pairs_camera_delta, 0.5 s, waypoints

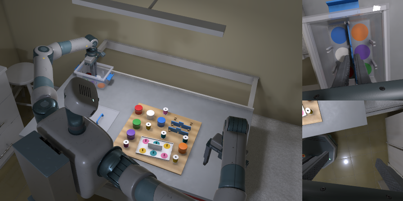R 273 278 1274, -5 72 69, 77 47 -44, 128. L -376 -172 2150, -4 72 69, -34 64 -69, 16. Base. Camera 1431, 4 -72 -69

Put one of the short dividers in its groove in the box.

R: position x=+0 y=+0 z=+0 rotation rx=+0.1 ry=+0.0 rz=+0.0 | L: position x=+54 y=-18 z=-77 rotation rx=+0.0 ry=+0.0 rz=-0.1 grip=+6 | base forward=+0 left=+0 turn_left=+0.0
